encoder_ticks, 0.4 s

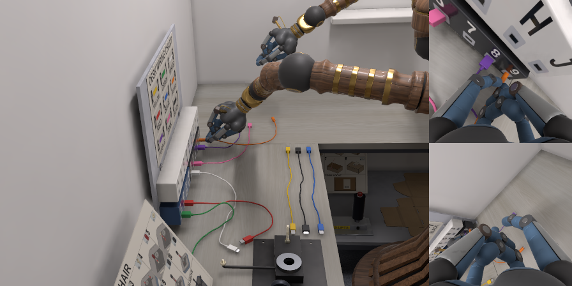R joints 93 112 -103 123 61 -24 -127, 691 -520 243, 77 7 -63, -63 -4 -78, 0, tips 0 26 137, 17 0 178, 0 -26 95, -17 0 179. L joints -6 98 -124 76 56 -62 -74, 857 -172 59, 71 5 -71, 70 5 71, 0, tips 0 -26 137, 8 0 174, 0 25 96, -11 -1 175. Torso joints 187. Base. Camera 508 1443 962, 17 -86 -49, -98 -17 -6
3102,3326,873,3445,2738,1778,602,0,0,26,137,17,0,178,0,-26,95,-17,0,179,1975,3168,638,2911,2690,1344,1204,0,0,-26,137,8,0,174,0,25,96,-11,-1,175,187,0,0,2048

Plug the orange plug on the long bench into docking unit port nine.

3101,3326,872,3444,2738,1778,602,0,0,35,121,18,0,178,0,-25,110,-18,0,179,1975,3169,638,2912,2690,1341,1205,0,0,-34,122,19,0,175,0,25,110,-22,-1,176,187,0,0,2048
